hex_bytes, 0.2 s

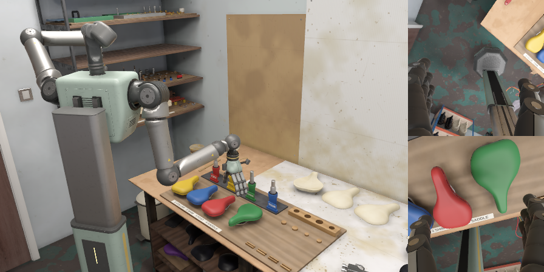R 100 872 1527, -2 100 -6, 49 -4 -87, 126, tips 0 -78 144, 23 76 146, 0 76 146, -23 76 145. L -595 457 1911, 0 100 0, 96 0 -29, 126, tips 0 76 145, 23 -74 147, 0 -74 147, -23 -74 147. Base. Camera 1059, -2 36 93, 100 5 0

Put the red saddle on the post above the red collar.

6E36C98407E47C5653000800800800800800800800800800800800800800800800800800800000800800800800800800800800800800800800800800800
